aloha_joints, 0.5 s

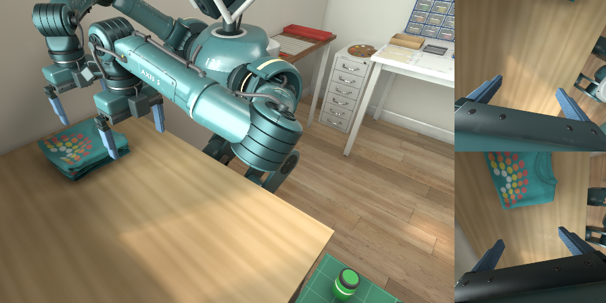R joints 131 10 -113 82 -49 86 134, 445 -14 1026, 0 -2 -100, -95 -30 0, 110. L joints 115 46 -85 110 115 -105 -4, 381 178 1029, 1 -1 -100, -95 -31 -1, 110. Torso joints 276. Base. Camera 479 678 1390, -42 -64 -64, -84 55 0
[2.009, 0.808, -1.479, 1.926, 2.002, -1.826, -0.070, 1.00, 2.286, 0.182, -1.964, 1.433, -0.853, 1.495, 2.338, 1.00, 0.276, 0.000, 0.000, 0.000]

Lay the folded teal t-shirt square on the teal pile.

[2.043, 0.845, -1.513, 1.955, 2.022, -1.817, -0.083, 1.00, 2.290, 0.166, -1.955, 1.437, -0.844, 1.491, 2.357, 1.00, 0.276, 0.000, 0.000, 0.000]
